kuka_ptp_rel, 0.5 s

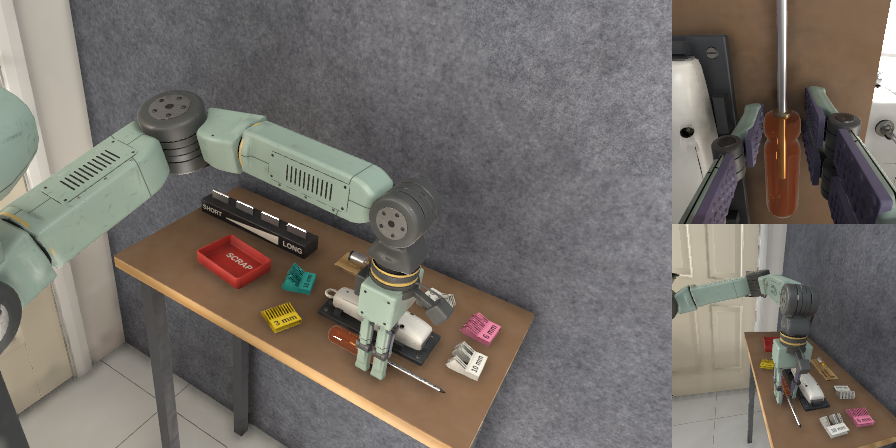R joints 16 106 89 98 74 89 -1, 437 -472 820, 0 0 -100, -93 38 0, 29. Torso joints 542. Camera -137 -468 1406, 83 12 -55, 20 -98 9

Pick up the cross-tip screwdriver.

PTP_REL {A1 -0.17, A2 0.98, A3 -1.31, A4 -0.67, A5 -1.27, A6 1.07, A7 0.43}
GRIP(21.5)
